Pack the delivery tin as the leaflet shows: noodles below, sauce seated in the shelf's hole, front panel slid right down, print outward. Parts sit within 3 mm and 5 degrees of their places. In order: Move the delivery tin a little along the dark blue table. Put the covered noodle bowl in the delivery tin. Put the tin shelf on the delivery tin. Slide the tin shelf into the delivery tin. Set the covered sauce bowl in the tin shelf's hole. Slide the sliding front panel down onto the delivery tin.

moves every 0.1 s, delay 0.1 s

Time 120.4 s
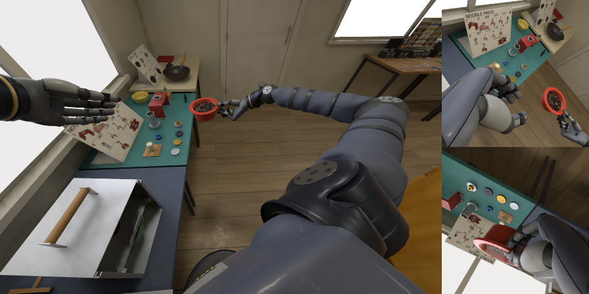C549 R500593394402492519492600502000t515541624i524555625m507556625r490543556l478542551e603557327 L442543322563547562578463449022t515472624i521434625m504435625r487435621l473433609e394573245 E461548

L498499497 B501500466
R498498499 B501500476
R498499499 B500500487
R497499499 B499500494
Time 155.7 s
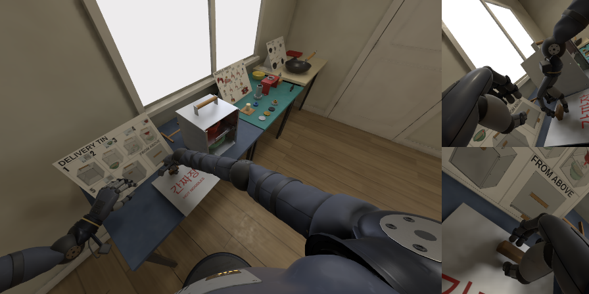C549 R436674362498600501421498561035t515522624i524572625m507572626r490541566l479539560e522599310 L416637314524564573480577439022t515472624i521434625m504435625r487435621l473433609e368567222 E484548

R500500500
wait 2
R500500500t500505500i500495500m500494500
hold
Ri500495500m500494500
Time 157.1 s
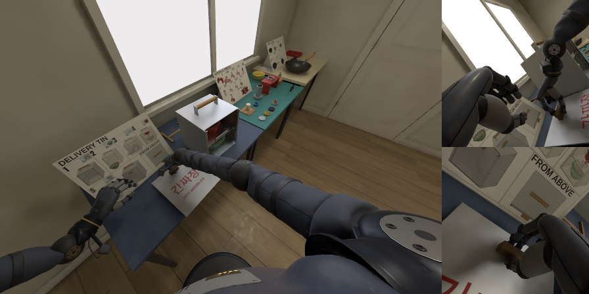C549 R436674362498600501421498561013t515531624i524559626m507560625r490541566l479539560e522599310 L416637314524564573480577439022t515472624i521434625m504435625r487435621l473433609e368567222 E484548

Rt502524491i497488495m499487495r500500497l501500497
Rt503527489i498486495m499487494r500500497
Rt503528489i498486495m499486494r500500497l501501497
Rt503527489r500500497
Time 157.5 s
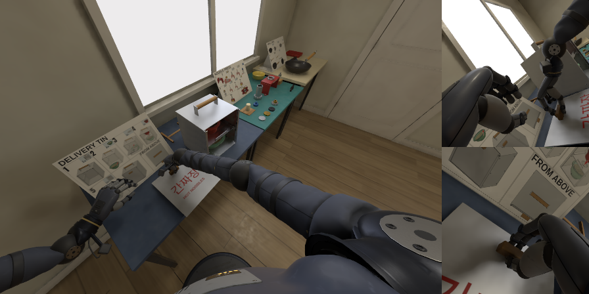C549 R436674362498600501421498561010t515533624i524558626m506558625r490541562l479539557e522599310 L416637314524564573480577439022t515472624i521434625m504435625r487435621l473433609e368567222 E484548

Ri497486494r500500497l500500498
Rm499486493r500500497l500500498
R500494500
R500485500r500501497l500501498e510494508
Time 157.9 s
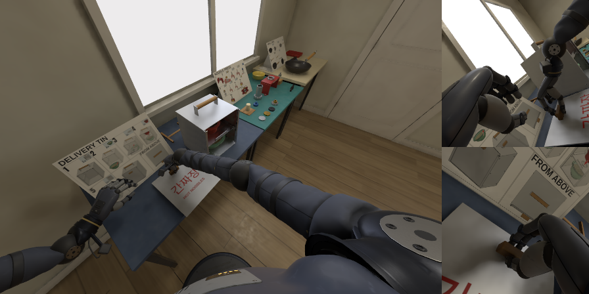C549 R436674362498600501421498561010t515533624i524558625m506558625r490540559l479540554e523599310 L416637314524564573480577439022t515472624i521434625m504435625r487435621l473433609e369567222 E484548

R501476500501500502500
R501469499503499504500
R502463497505500507500m499488494r499501499l500501499
R503458492508500510500
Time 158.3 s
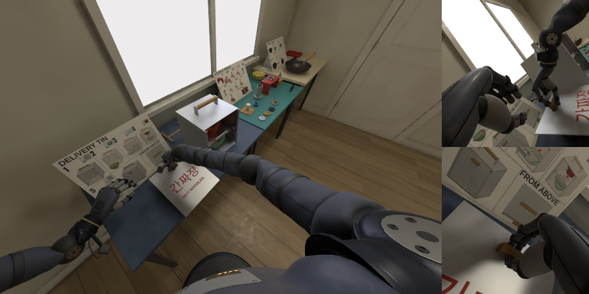C549 R436661361492599506421490560010t515531625i523557625m506556624r490542557l478541552e533598315 L416638314524564573480577439022t515472624i521434625m504435625r487435621l473433609e369567222 E484548

R508459483510500511500i498489496m499489495r500501499l500501499
R513460473510500512500
R519459469511500512500
R523457472511500512500
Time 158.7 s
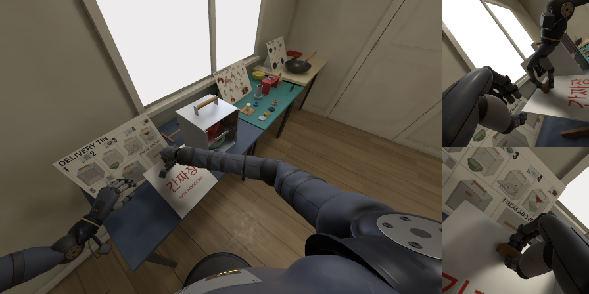C549 R442643352474594522425466557010t516531625i524557625m506556624r490542556l478542551e552606314 L416638314524564573480577439022t515472624i521434625m504435625r487435621l473433609e369567222 E484548

R527457477511499512500
R529457483511499512500e541506490
R530457488510500511500e539502491 L504496501
R531457492510500510500e537500491 L512489503
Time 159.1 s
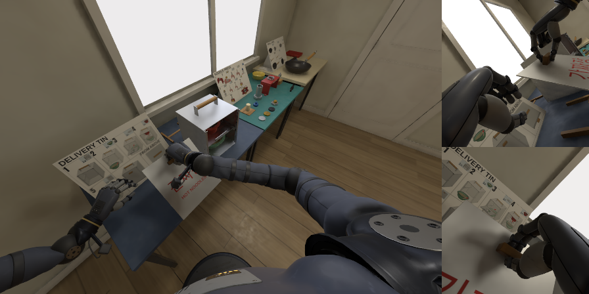C549 R454624345457582537434444549010t516531625i524557625m506556624r490542556l478542551e571609309 L416637315524564573480577439022t515472624i521434625m504435625r487435621l473433609e368567222 E484548

R533458496510500510500e537498491 L521480506
R534458500510500510500t502530488m500490496r499501500e536495491 L530472508
R534458503509500510500e535492490 L536467510
R534459505509500510500e534490490 L537466510
